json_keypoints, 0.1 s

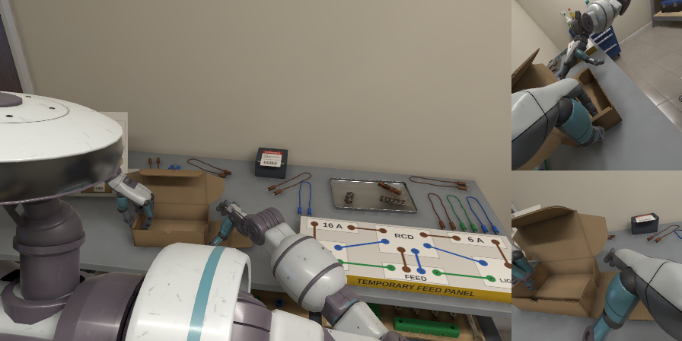R 710 -50 892, -1 71 -71, 100 1 0, 119, tips 21 -45 130, 29 159 130, 6 160 132. L 698 174 910, 0 1 -100, -4 100 1, 9, tips 22 -37 153, 24 -77 154, 9 -55 80. Base. Camera -223 -279 1711, 85 9 -53, 12 -99 3
{"right": {"points": [710.7, -134.6, 976.9, 640.3, -50.5, 892.1, 779.3, -48.7, 892.4], "thumb": [21.5, -44.5, 129.9], "index": [29.4, 159.4, 130.2], "middle": [5.8, 160.5, 131.7]}, "left": {"points": [697.7, 173.0, 1030.0, 697.2, 188.1, 910.1, 698.4, 159.3, 909.9], "thumb": [22.0, -36.9, 153.1], "index": [23.8, -76.9, 153.9], "middle": [9.2, -55.5, 79.6]}, "base": [0.0, 0.0, 0.000]}

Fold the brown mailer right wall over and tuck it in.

{"right": {"points": [711.2, -168.0, 992.1, 640.7, -86.5, 904.9, 779.4, -84.7, 904.8], "thumb": [20.9, -44.8, 129.7], "index": [29.5, 159.4, 130.2], "middle": [5.8, 160.4, 131.9]}, "left": {"points": [698.4, 167.6, 1029.0, 697.4, 191.9, 909.4, 699.3, 147.5, 908.6], "thumb": [21.0, -25.9, 153.1], "index": [21.8, -90.9, 154.9], "middle": [9.2, -54.5, 85.6]}}
